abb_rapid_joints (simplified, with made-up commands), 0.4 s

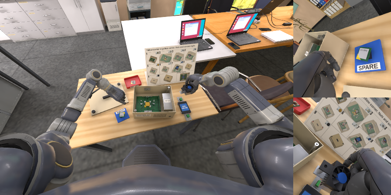R joints 77 68 -87 106 60 -63 14, 487 -291 172, 0 0 -100, 97 25 0, 33, tips 16 14 125, 16 79 125, 6 46 63, -10 43 56, -22 42 50. L joints 43 46 -63 71 79 -98 -110, 463 173 69, 16 -12 -98, 58 82 0, 31, tips 16 -15 108, 16 -78 108, 6 -44 74, -10 -40 66, -22 -40 59. Torso joints 585. Base. Head -2 57. Camera 103 -3 673, 54 -2 -84, -3 -100 0
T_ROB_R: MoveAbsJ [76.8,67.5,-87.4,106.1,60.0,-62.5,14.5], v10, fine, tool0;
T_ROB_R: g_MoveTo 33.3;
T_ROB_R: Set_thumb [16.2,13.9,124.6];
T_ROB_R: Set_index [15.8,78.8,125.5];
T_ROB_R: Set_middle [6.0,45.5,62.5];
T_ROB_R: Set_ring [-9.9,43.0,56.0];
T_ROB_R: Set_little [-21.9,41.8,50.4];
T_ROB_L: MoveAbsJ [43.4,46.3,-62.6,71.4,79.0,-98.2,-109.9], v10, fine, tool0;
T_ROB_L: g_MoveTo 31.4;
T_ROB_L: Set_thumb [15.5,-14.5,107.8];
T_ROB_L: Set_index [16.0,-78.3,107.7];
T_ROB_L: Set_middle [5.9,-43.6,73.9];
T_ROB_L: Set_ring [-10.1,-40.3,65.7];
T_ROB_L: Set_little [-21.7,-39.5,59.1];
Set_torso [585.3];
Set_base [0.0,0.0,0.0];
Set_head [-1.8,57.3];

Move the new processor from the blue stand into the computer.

T_ROB_R: MoveAbsJ [76.8,67.6,-87.4,106.1,60.1,-62.6,14.5], v10, fine, tool0;
T_ROB_R: g_MoveTo 17.9;
T_ROB_R: Set_thumb [18.6,43.8,117.6];
T_ROB_R: Set_index [18.1,49.2,117.6];
T_ROB_R: Set_middle [6.0,45.6,62.4];
T_ROB_R: Set_ring [-10.0,42.8,55.9];
T_ROB_R: Set_little [-21.4,41.3,50.7];
T_ROB_L: MoveAbsJ [44.4,47.6,-68.7,73.2,81.4,-104.4,-121.6], v100, fine, tool0;
T_ROB_L: Set_thumb [15.5,-15.2,107.3];
T_ROB_L: Set_index [15.9,-78.4,107.7];
T_ROB_L: Set_middle [6.0,-43.8,73.6];
T_ROB_L: Set_ring [-10.2,-40.3,65.6];
T_ROB_L: Set_little [-21.5,-39.5,59.1];
Set_base [0.1,-0.1,0.0];
Set_head [-1.8,57.2];
